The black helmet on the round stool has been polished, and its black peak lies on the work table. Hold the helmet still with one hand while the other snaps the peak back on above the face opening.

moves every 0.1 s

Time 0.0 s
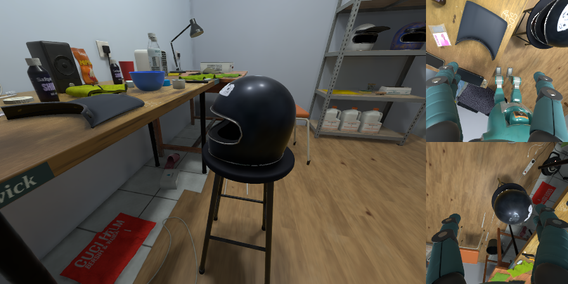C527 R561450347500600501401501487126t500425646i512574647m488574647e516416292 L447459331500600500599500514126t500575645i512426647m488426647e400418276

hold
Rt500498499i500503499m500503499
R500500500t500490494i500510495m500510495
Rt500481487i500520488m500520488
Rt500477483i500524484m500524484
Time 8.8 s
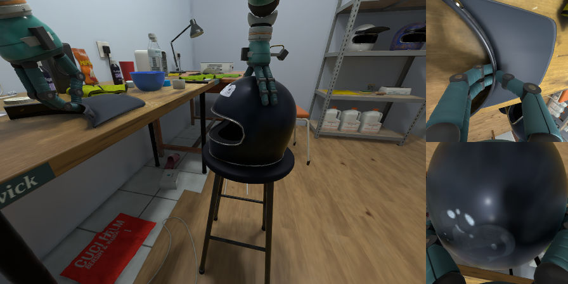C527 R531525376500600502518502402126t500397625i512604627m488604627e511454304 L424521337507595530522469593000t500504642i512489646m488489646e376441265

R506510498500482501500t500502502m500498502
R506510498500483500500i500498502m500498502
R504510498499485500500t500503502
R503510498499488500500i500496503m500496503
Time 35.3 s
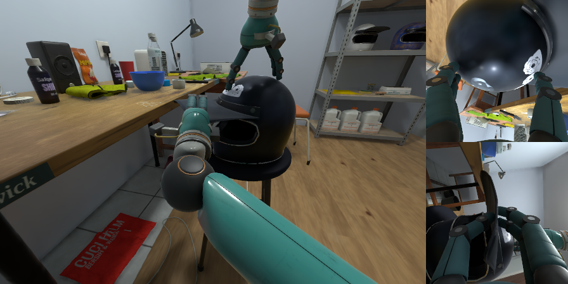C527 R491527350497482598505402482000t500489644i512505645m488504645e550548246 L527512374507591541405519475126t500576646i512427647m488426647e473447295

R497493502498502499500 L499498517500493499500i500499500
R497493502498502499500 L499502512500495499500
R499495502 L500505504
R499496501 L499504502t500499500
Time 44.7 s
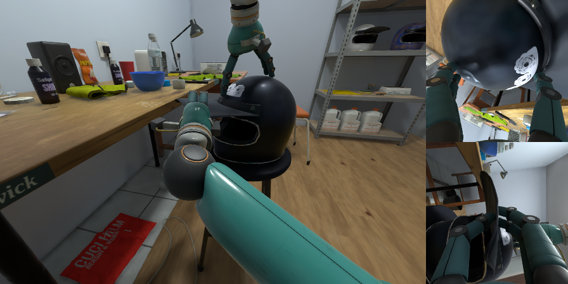C527 R491526352497485599504401485000t500489645i512505645m488504645e548547246 L523514375518588543410532472126t500576646i512425646m488426647e465440297

hold
R498497500 L500507498i500503502
R499496500
R499495499 L499507498i500504502
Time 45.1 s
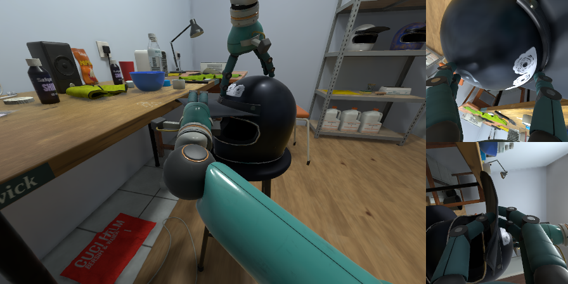C527 R491525352497485599504401485000t500489645i512505645m488504645e548547246 L523514375518588543410532471126t500575646i512423646m488426647e465440297

R499495499 Li500505502
Li500507503
L500506498
Li500509504
hold
Li500510504
R498498500 L499506498i500510504
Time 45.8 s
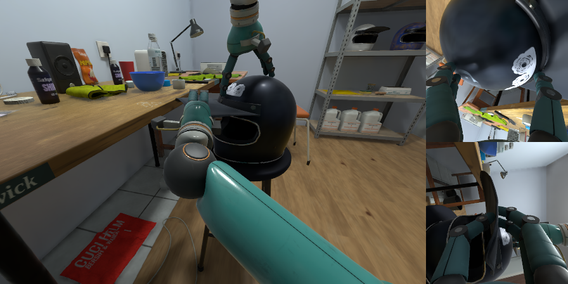C527 R491525352497485599504401485000t500489645i512505645m488503645e548547246 L522514375518588543410532471126t500575646i512423646m488426647e465440297

R498499500t500522488i500484491m500482489 L498506497i500511504
R499500500t500508497i500494498m500493497
R499500500t500499500i500501500m500501500 L498505498i500511504
R500500500t500498500i500502500m500502500 Li500511504
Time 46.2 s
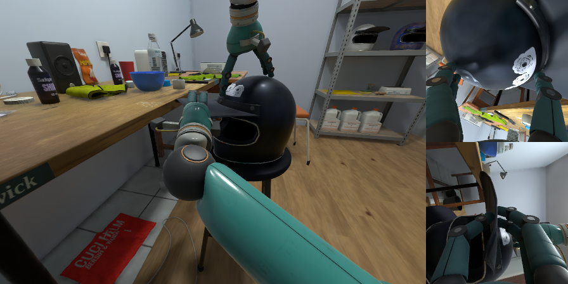C527 R491525352497484599505401484001t500487645i512505646m488504645e548547246 L522514375517588543410532471126t500575646i512424646m488426647e464439297

Rt500498500i500504500m500504500 Li500512504
Rt500497499i500505500m500504500
R500501499t500488500i500515501m500516501 L498505497
R501504493t500477499i500522501m500523501 L497500494i500512504
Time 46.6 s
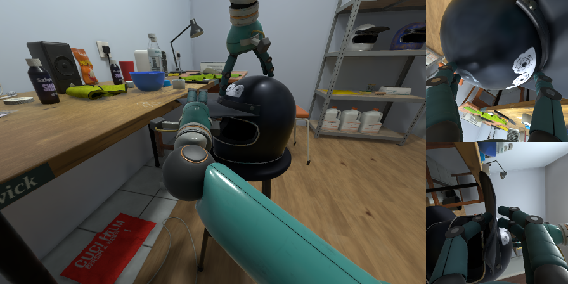C527 R491525352497484599505401484012t500481645i512511646m488510646e548547246 L522514375517589543410532471126t500575646i512424646m488426647e464439297

R501507484t500484500i500519501m500521501 L495492491i500513504
R502509474t500494500i500512500 L493481486
R503511467i500506500e512504478 L491473482
R502512464e514503476 L491471480i500496499
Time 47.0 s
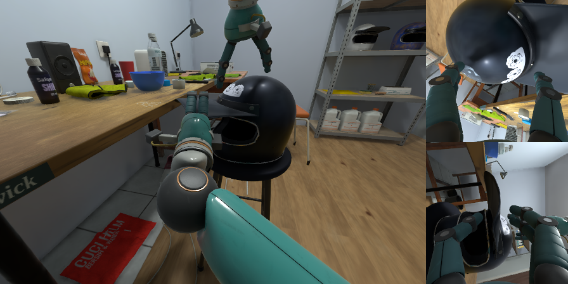C527 R491529341497484599504401484046t500467645i512530646m488530647e552549238 L519507369516589543409530471126t500575646i512436650m488426647e461429294

R502513464e512501476 L491473479i500491497e489466486
R502511468 L491477481i500491497e493469484
R502509474 L492483483i500494498e496474485
R501507481 L494488487e497481488
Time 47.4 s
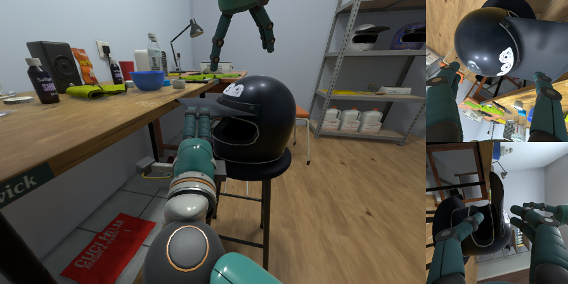C527 R492534327497484599504401484046t500468645i512531646m488531647e556549229 L516497361516589543409530471126t500575646i512428647m488426647e457416288

R500505487 L496492491e498487491
R501503493 L497497496
hold
L500500500
